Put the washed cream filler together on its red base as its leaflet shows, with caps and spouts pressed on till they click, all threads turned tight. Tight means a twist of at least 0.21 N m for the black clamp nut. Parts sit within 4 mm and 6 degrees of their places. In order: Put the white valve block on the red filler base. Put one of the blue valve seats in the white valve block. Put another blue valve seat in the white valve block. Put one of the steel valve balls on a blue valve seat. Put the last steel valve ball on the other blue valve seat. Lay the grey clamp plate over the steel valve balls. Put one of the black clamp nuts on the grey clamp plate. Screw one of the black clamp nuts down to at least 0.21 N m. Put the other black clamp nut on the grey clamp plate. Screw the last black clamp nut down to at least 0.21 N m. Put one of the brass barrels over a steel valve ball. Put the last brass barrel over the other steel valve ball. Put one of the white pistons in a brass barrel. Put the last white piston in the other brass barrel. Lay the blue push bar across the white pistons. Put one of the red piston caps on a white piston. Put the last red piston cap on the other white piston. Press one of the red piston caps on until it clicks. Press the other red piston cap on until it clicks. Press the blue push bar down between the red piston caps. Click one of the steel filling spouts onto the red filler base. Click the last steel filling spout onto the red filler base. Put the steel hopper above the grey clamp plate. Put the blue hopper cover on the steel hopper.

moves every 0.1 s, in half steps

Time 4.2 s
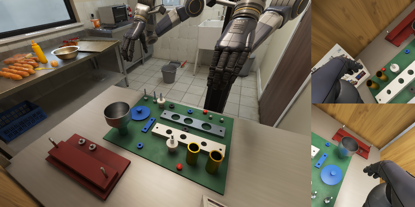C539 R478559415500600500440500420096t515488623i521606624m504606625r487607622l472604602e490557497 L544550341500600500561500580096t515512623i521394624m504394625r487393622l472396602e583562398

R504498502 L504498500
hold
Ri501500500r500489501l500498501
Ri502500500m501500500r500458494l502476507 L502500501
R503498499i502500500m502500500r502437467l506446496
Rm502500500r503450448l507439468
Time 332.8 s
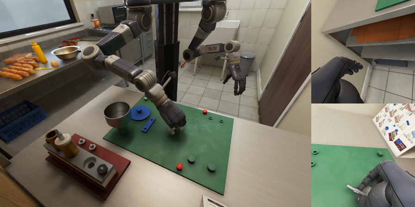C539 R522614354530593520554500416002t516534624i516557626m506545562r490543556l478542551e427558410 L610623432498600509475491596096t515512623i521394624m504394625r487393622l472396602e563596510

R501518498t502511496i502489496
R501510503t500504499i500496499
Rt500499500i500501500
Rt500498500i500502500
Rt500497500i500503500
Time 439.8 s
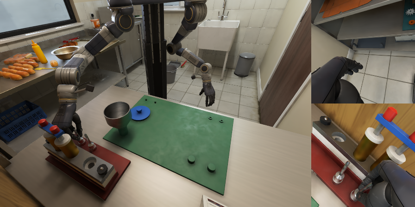C539 R418610339511599493478496402000t514537624i516555625m507545563r489543556l478542551e396567444 L585668463495598520476479595096t515512623i521394624m504394625r487393622l472396602e534588531

R503494504t500498500i500502500
Rt500498500i499503500
R501502503t500497500i499504500
Rt501494500i499507500m500498503r500499504l501498503
Ri499505500m500499503l500499503
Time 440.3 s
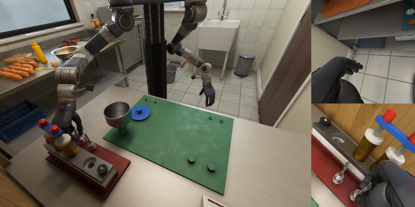C539 R418610339511599493479496402004t514533624i516560625m507545564r490542557l478541552e396567444 L585668463495598520476479595096t515512623i521394624m504394625r487393622l472396602e534588531

Rm499499507r500498507l501498505
Rm499500504r500500504
R503500504r500500504
Rm500500502r500500502l500500502
Rr500500502
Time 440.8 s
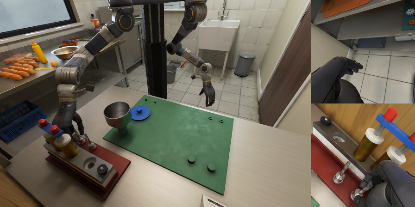C539 R418610339511599493479496402009t515530624i515564625m506543570r490541564l478539558e396567444 L585668463495598520476479595096t515512623i521394624m504394625r487393622l472396602e534588531

Rm500500502r500500502l500500502
Rm500500502
R500498504m500500502r500499501l501500501
R500492504m500500502
R503478504m500500502
R502456501
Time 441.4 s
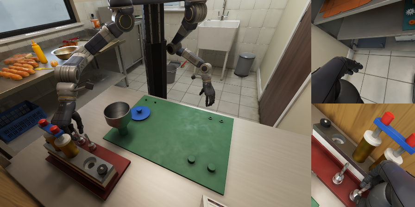C539 R418607340511599493478496402009t515530624i515563625m506543574r490540566l479539559e396567444 L585668463495598520476479595096t515512623i521394624m504394625r487393622l472396602e534588531

R502434501
R503418504e483460489
R503412504e483452486
R501410503e485454485
R501410503e487452482
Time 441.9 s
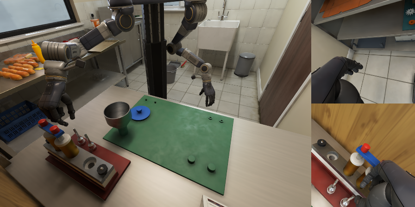C539 R418585340511599493479496402009t515530624i515563625m506543574r490540566l479539559e392556441 L585668463495598520476479595096t515512623i521394624m504394625r487393622l472396602e534588531

R501408503
R503408504
R503410504
R503414504e494450486
R501428503e496454486
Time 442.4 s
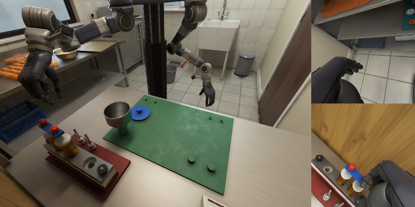C539 R418563340511599493479496402009t515530624i515563625m506543574r490540566l479539559e390543436 L585668463495598520476479595096t515512623i521394624m504394625r487393622l472396602e534588531

R501448503e499468490
R502470501
hold
hold
hold
Rt500499501i500503501m500500501
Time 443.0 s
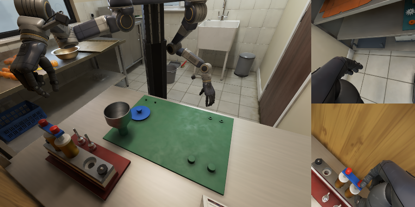C539 R418556339511599493479496402009t515530624i515564625m506543574r490540566l479539559e390539435 L585668463495598520476479595096t515512623i521394624m504394625r487393622l472396602e534588531

Rt499490502i500513502m499501509r500499505l500499501
R503498504t499476502i502526502m498514534r500501525l501497515
Rt500465500i502531500m497544548r497527550l499509538
Rt501468497i504525498m498558538r497561548l494542546
Ri505517497m500542516r497560528l491562528
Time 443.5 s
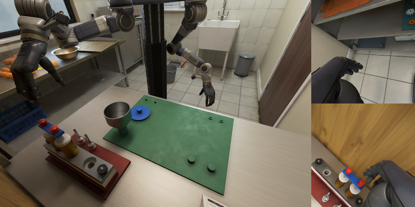C539 R418556340511599494479496402088t515492624i518600626m503591626r487580622l475562607e390539435 L585668463495598520476479595096t515512623i521394624m504394625r487393622l472396602e534588531

Rm501523501r501535506l495550506
Rm500510499r501515498l499527493
Rr501508498l500511495
R504496505t500505501i500495500m500495500r500499499l500496502
R512494507504496502500m500495500l500496502
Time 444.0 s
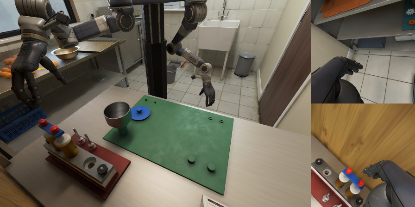C539 R418556340511599493479496402096t515489623i521602625m504604625r488605622l472601604e390539435 L585668463495598520476479595096t515512623i521394624m504394625r487393622l472396602e534588531

R529500513508490506500t500509501i500497500m500495500l500497501
R551516523512482511500t500507500m500495500r500496500l500496502
R567530532515476515500t500506500i500504498m500495500r500496500l500495502
R575536534517472516500t500505500i500506498m500495500r500496500l500495502e512494477
R577540534518472517500t500506500i500509497m500495500r500496500l500496501e515492472
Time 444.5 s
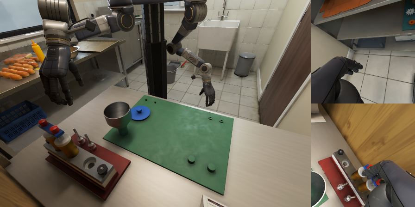C539 R431562346501600506496506400081t515500624i521595627m504595625r488597622l472592608e392537430 L585668463495598520476479595096t515512623i521394624m504394625r487393622l472396602e534588531

R579542535518472517500t500506500m500495500r500496500l500493501e516492470
R579542535518472517500t500506500i500507498m500495500r500496500e522494464
R577540534519472515500t500506500m500495500r500495500l500495500e525496461
R575544534519472515500t500505500m500495500r500495500l500496500e533500456
R570546531517474514500t500505500m500495500r500495500l500496500e534500457
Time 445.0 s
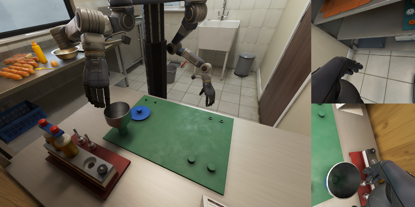C539 R453575356480595523522527406070t515509624i521603625m504587625r488589622l472582609e398536420 L585668463495598520476479595096t515512623i521394624m504394625r487393622l472396602e534588531

R555542525512480511500t500505500m500495500r500495500l500495500
R530532516506488506500m500495500r500495500l500495500
R511520508t500504500m500495500r500495500l500495500
R504508505500500500500t500503500m500495500r500495500l500495500
Rt500503500m500495500r500495500l500495500
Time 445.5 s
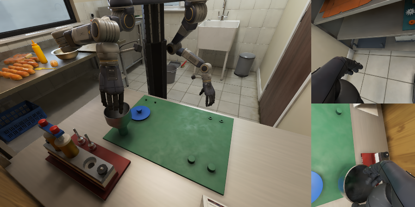C539 R459582359474593525528532410061t515515624i521603625m504579625r488581622l472574609e402538416 L585668463495598520476479595096t515512623i521394624m504394625r487393622l472396602e534588531

Rt500503500m500495500r500495500l500495500
Rm500495500r500495500l500495500
Rt500503500m500495500r500495500l500495500
R499498502t500503500m500495500r500495500l500495500
R498498499m500495500r500495500l501494500
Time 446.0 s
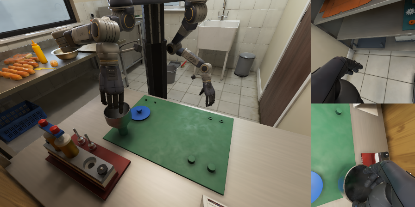C539 R459582359474593525528532409053t515519624i521603625m504571625r488573622l472566609e402538416 L585668463495598520476479595096t515512623i521394624m504394625r487393622l472396602e534588531

Rt500503500m500495500r500495500l501494500
Rt500503500m500495500r500495500l500494500
R501498503t500503500m500495500r500495500
Rt500503500m500495500r500495500
Rt500503500m500495500r500495500
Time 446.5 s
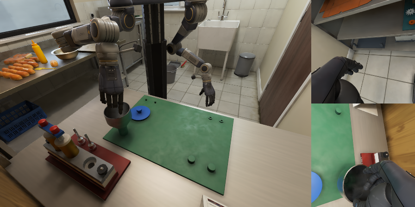C539 R459581359474593525528532409045t515523624i521603625m504563625r488566622l472559609e402538416 L585668463495598520476479595096t515512623i521394624m504394625r487393622l472396602e534588531

Rt500503500m500495500r500495500
Rt500504500m500495500r500495500
Rm500496500r500495500
Rt499504500r500495500
Rt499504500
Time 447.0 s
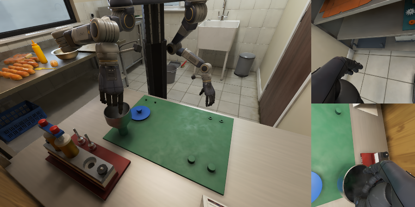C539 R459581359474593525528532409037t515528624i521603625m504557625r488558622l472559609e402538416 L585668463495598520476479595096t515512623i521394624m504394625r487393622l472396602e534588531

R499504502t500504500
R496514500t500504500
R496532500t500503500
R498550499t500504500
R501562503
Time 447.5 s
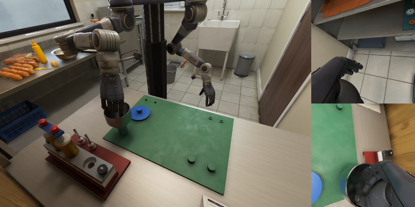C539 R458590358474593525528532410031t515534624i521603625m504557625r488557622l472559609e402542417 L585668463495598520476479595096t515512623i521394624m504394625r487393622l472396602e534588531

R501564503t500504500e500528509
R501552503t500503499i500498501m500498500r500518500l500517500
R499536502t501515494i500491502m500495498
R501520503t500492500i500495500m500509500r500505499l501505499
R502508501i501492499
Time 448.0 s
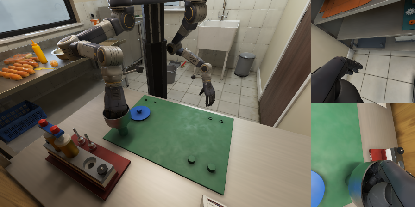C539 R458601358474593525528532409022t515540622i521595626m504559625r488569622l473570609e403548418 L585668463495598520476479595096t515512623i521394624m504394625r487393622l472396602e534588531

Ri500493499r500495500
Rt500490502i500492499r500498500
Ri500491499
Ri500491500
Ri500488500
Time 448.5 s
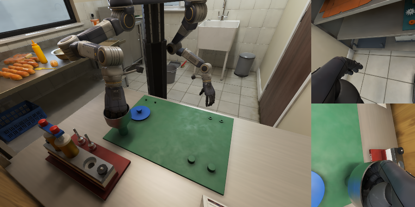C539 R458601358474593525528532409021t515536623i521579625m504565625r488566621l475567609e403548418 L585668463495598520476479595096t515512623i521394624m504394625r487393622l472396602e534588531

Ri500488500
Rt501501499i500497499m500498499
Rt503514495i500494498m500495498
Rt503510497i500498499m500498499r500502500l498503501
R499500502t501491501i500506500m500509501r500510501l498511502
